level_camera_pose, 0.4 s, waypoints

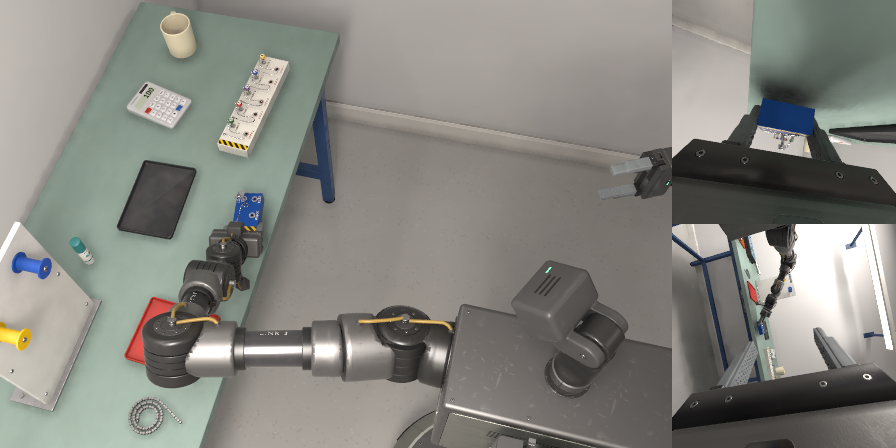R 472 1212 735, -98 0 -19, 0 -100 0, 80. L -286 1453 786, 7 65 76, -100 1 8, 60. Camera 1489, -5 88 48, 100 5 0
R618803434402500481500400500080 L428863447507565576400501508060

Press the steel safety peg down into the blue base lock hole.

R618803434402499481501400500080 L429868447506564576400501508050
